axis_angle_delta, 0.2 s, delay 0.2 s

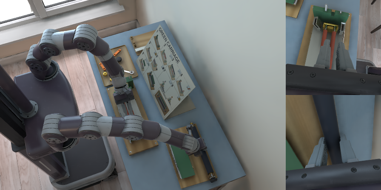R 667 -403 33, 46 -3 -89, 88 -6 46, 30. L 383 -123 112, 0 -70 -71, -100 0 0, 18. Base. Camera 266 -747 1474, 14 45 -88, 94 -34 -2

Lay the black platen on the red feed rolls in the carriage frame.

right position: -0.1 0.2 1.5; rotation: -0.43 0.28 0.86 1.1; gripper: 2.0
left position: 0.1 0.8 1.3; rotation: 0.08 0.09 0.99 1.0; gripper: 5.8
